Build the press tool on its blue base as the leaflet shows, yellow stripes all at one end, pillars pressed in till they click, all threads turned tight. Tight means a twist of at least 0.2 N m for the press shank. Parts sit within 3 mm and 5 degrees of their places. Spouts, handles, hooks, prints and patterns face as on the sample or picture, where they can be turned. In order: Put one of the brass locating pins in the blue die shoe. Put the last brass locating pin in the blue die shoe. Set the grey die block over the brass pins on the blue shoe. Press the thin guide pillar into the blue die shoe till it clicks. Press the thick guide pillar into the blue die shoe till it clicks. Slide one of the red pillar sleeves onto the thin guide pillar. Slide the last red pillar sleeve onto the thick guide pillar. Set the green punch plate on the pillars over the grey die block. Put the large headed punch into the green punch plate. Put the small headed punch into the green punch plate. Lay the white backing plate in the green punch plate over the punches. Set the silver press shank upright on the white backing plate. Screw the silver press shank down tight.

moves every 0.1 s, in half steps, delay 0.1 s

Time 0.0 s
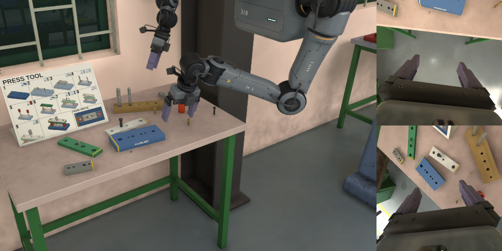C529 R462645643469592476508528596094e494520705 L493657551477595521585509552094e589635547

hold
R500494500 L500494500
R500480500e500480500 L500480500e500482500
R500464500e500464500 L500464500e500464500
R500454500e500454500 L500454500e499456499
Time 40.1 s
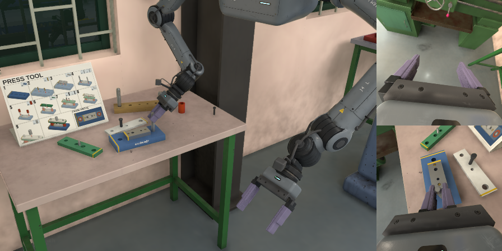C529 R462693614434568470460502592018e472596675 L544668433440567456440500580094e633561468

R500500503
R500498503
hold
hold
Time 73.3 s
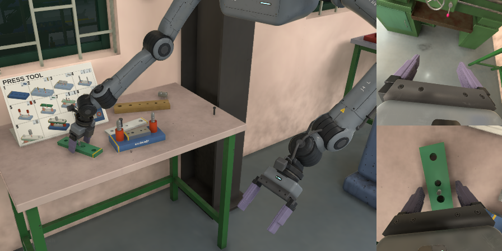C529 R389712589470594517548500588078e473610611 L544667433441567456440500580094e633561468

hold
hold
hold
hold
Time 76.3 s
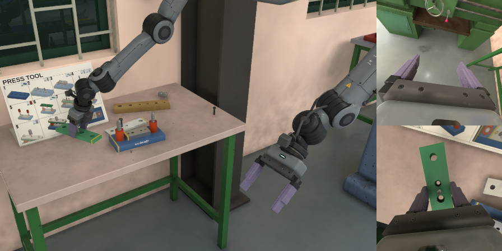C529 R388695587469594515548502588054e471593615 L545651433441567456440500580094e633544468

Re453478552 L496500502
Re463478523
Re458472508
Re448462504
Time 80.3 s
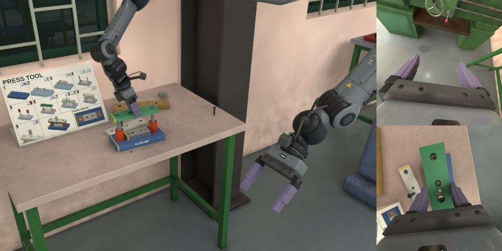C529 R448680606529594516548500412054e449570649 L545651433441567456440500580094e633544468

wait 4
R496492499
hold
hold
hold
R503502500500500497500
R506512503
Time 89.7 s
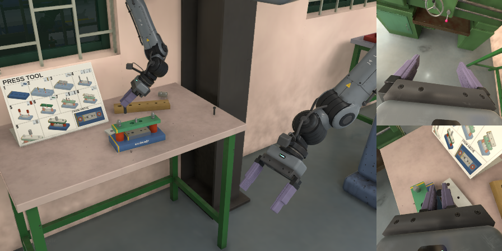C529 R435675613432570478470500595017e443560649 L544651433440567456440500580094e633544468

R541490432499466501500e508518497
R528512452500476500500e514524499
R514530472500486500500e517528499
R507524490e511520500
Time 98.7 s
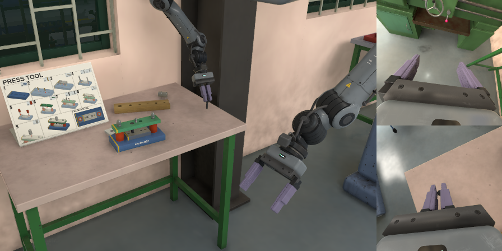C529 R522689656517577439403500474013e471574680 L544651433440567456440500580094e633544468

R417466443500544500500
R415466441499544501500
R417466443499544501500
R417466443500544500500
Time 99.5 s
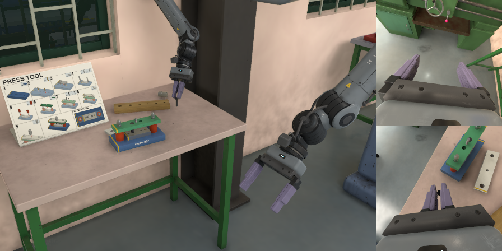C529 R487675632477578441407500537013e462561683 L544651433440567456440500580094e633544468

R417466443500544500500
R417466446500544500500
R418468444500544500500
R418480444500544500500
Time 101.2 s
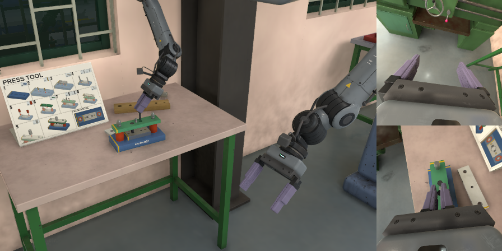C529 R450678607444577469452500588013e457568670 L544651433441567456440500580094e633544468

R503526500
R501520501
R500512500
hold
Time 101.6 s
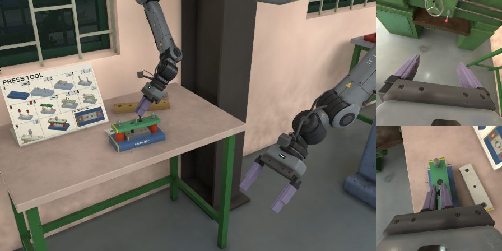C529 R450682607444576467452503588013e458571669 L544651433440567456440500580094e633544468

R501512501 L501500499
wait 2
R501508501
R500504503
hold
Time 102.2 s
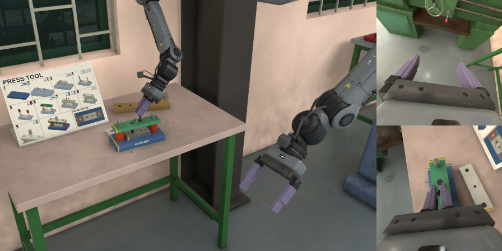C529 R450682607444576467452503587013e458571669 L544651433440567456440500580094e633544468

R499504501
R500504500
R501504499
R503504500
hold
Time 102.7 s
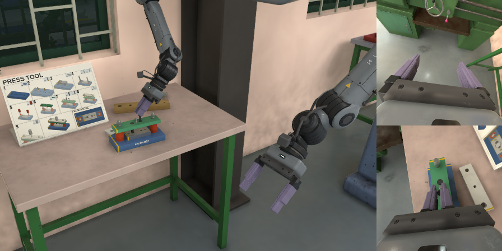C529 R450682606444576467452502588013e458571669 L544651433440567456440500580094e633544468

R504504501
R506504503
R504504504
hold
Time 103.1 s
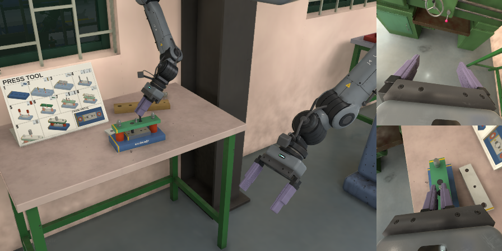C529 R450682607444576467452502588013e459571669 L544651433440567456440500580094e633544468

R502504504
R499504504
R500508503
R500510500
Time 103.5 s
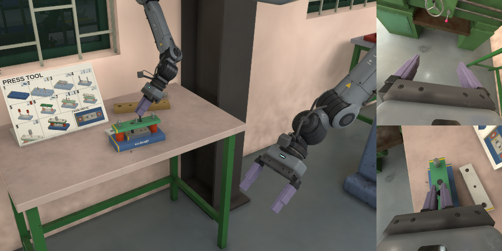C529 R450682607444576466452503587013e458570669 L544651433440567456440500580094e633544468

R500512500
hold
R501512501
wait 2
R500508503
R499504504
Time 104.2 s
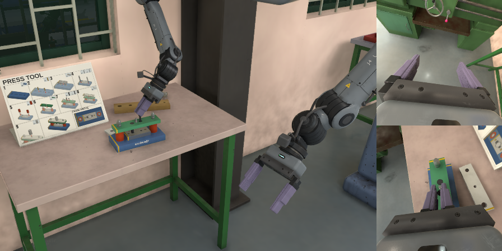C529 R450682607444576467452503588013e458571669 L544651433440567456440500580094e633544468

R499504501
hold
R498500496
R500498494
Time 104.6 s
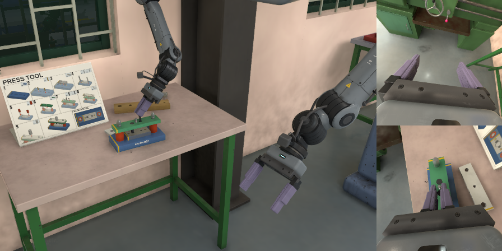C529 R450683607444576468452502587013e458571669 L544651433441567456440500580094e633544468

R503498494
R506500497
R507500498
R507500501
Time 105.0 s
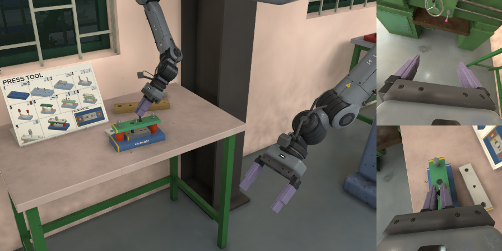C529 R450683607444576468452501588013e459571669 L544651433440567456440500580094e633544468

R506500503
R502502504
R499502504
R497502503
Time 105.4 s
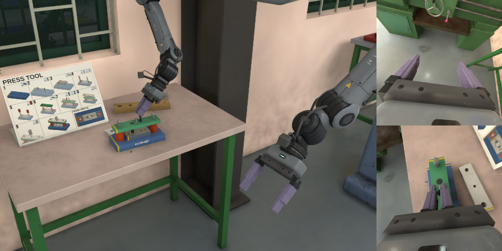C529 R450683607444576467452502587013e459571669 L544651433441567456440500580094e633544468

R499504499
R500506497
hold
R501502499
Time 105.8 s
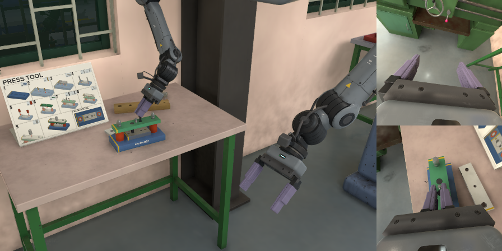C529 R450684607444576467452502587013e459571669 L544651433441567456440500580094e633544468

hold
hold
R501510499
R501520499
R501524499
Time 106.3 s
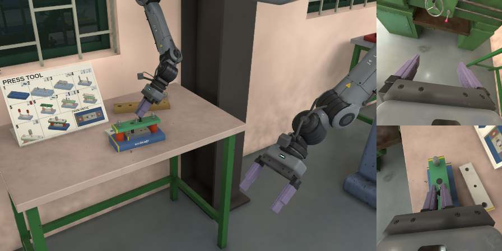C529 R450685607444576467452502587013e460573668 L544651433440567456440500580094e633544468

R501522499
R501512499
hold
R500500500499500499500
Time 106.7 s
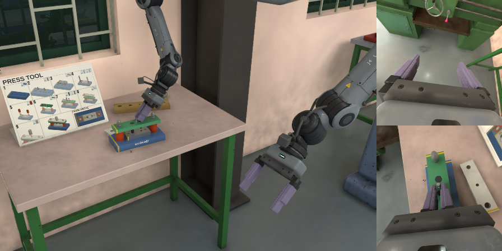C529 R450689607444576468452502588013e461575667 L544651433441567456440500580094e633544468

hold
hold
R501500499500500500511
hold
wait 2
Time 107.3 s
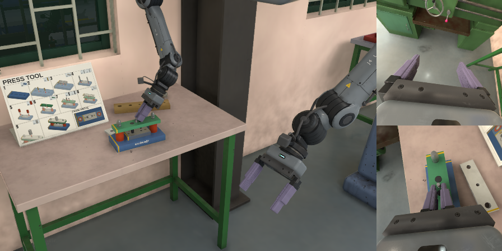C529 R450689607444576467452502588013e461575667 L544651433440567456440500580094e633544468

hold
hold
R497496503
R493480507503498497500
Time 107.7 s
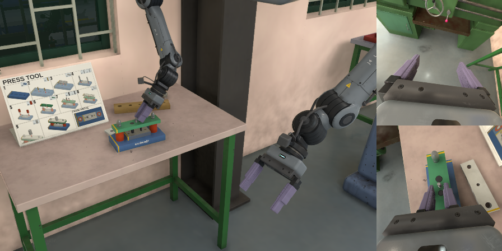C529 R450689607444576467452502588024e460574667 L544651433441567456440500580094e633544468

R487464518505496494540
R466468543509490487540
R451482566513486480540
R441498579517484475540
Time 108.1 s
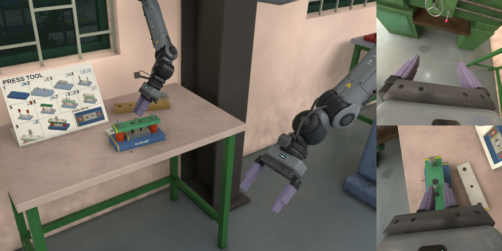C529 R445683613452582469447501585024e454560674 L544651433441567456440500580094e633544468

R447514579519482474540
R453534569517486478540
R463556558515488484528
R476574535509492490500
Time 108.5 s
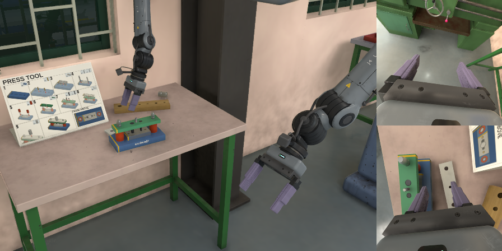C529 R434688629470592476438500578069e452554675 L544651433440567456440500580094e633544468

R488578519505496494500e505558462
R497568506
R499552501
R500530503
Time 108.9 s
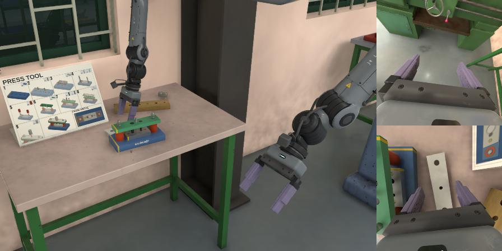C529 R431704633474594478435501576077e454566668 L544651433441567456440500580094e633544468

hold
hold
hold
R500510500
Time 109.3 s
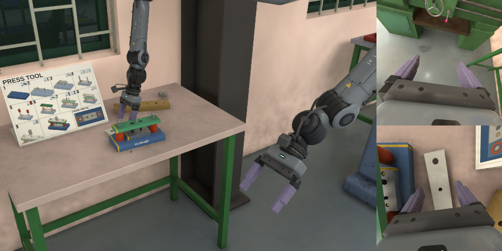C529 R431706633474594478435500576077e454567668 L544651433441567456440500580094e633544468

R500520500
R500524500
R500522500
R499516499
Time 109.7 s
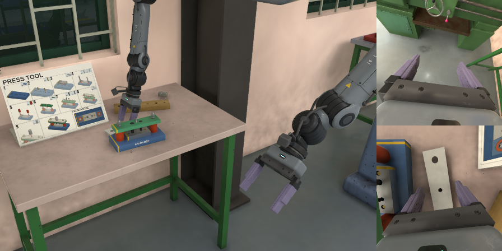C529 R431710633474594478435500576077e456571665 L544651433441567456440500580094e633544468

R500510500
hold
R500502500
R500500500500500500463
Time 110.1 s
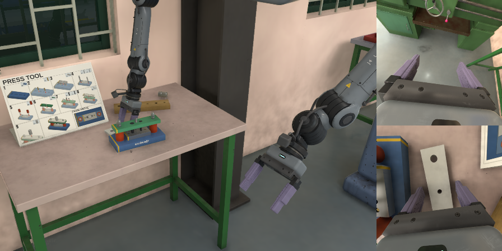C529 R431712633474594478435500576077e457573664 L544651433441567456440500580094e633544468

hold
R500500500
hold
hold
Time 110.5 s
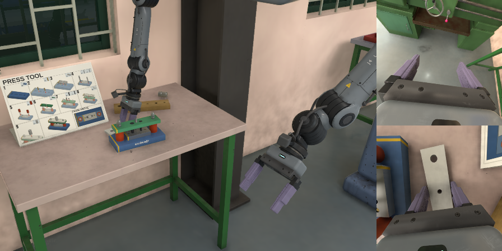C529 R431712633474594478435500576053e457572664 L544651433441567456440500580094e633544468

hold
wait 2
R500476500
R500450500
R492418500501502501500
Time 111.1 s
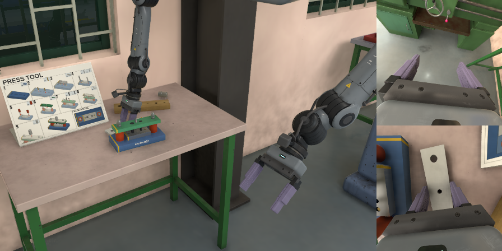C529 R432709633475594478435500576054e455568667 L545651432441567456440500580094e633544468

R496396499500508500500
R501398493500526500500
R507414487500548500500
R508436480499560501500
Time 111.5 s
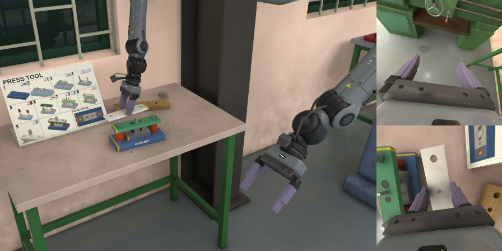C529 R432689633472594483447499585054e451552676 L544651433440567456440500580094e633544468

R508454480499564501500
R509468481499564501500
R511476483500564500500
R511480483500566500500
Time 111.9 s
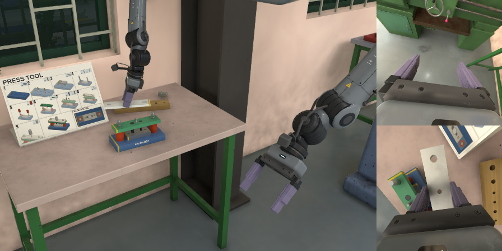C529 R434680629466594498494499600054e450551675 L544651433441567456440500580094e633544468

R509482481499566501500
R509486481500564500500e493528466
R512488481500564500500
R510490480500566500500
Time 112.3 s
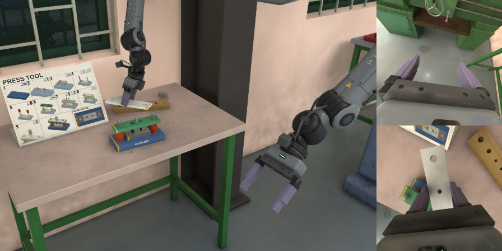C529 R437678626469594513537499593054e449555671 L544651433441567456440500580094e633544468

R512492481500566500500
R511492483500564500500
R512494481500564500500
R512494481500566500500
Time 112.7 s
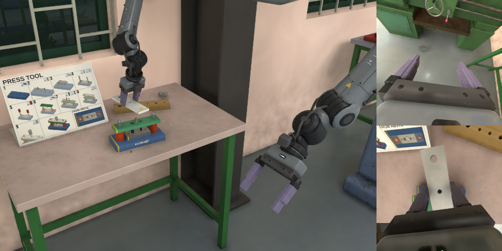C529 R439676621481594527581500558054e450566661 L544651433441567456440500580094e633544468

R513494480500566500500
R512494481501566501500e498520463
R513494480501564499500e490506464
R513494480500564500500e483492465
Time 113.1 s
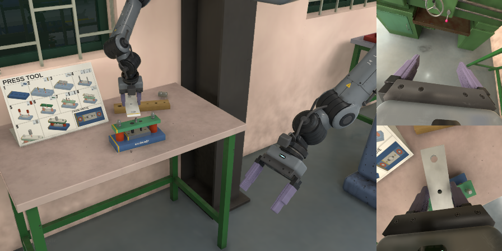C529 R443676617496594534599500511054e450570653 L545651433441567456440500580094e633544468

R512494481500564500500e479482470
R512494481500564500500e479480475
R510492480500566500500e481480482
R510492480500564500500e490488493
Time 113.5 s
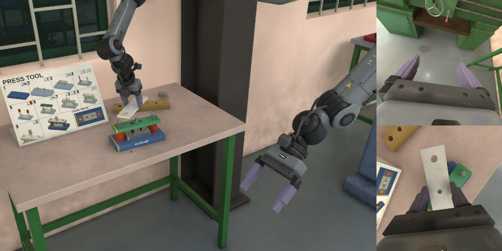C529 R446675612514594531592500461054e445566648 L544651433441567456440500580094e633544468

R510494480501564501500e500500503
R512502481501564501500e506506505
R510510480500558500500e507508507
R507520487500542500500
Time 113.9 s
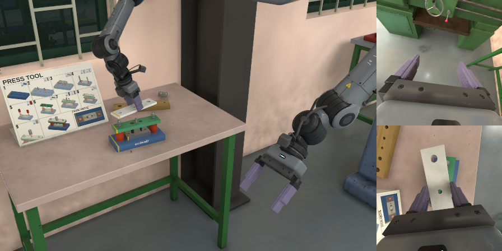C529 R448676608527594522562500422054e446567649 L544651433441567456440500580094e633544468

R502524491500526500500
R501514496
R499502499499502501500
R497496500
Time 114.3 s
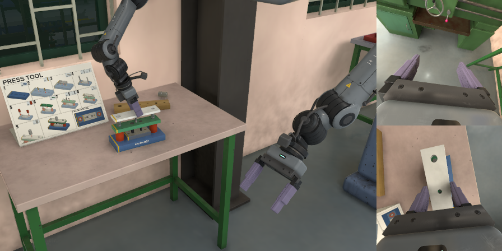C529 R449681606530594516548500412054e448569648 L545651433441567456440500580094e633544468

hold
hold
hold
R497494500
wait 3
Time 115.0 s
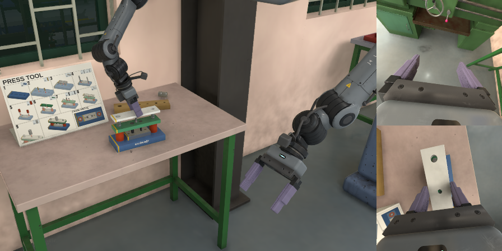C529 R449680606529594516548500412054e448569648 L544651433441567456440500580094e633544468

R499506501501500499500
R499516501
R500524500
R499528499
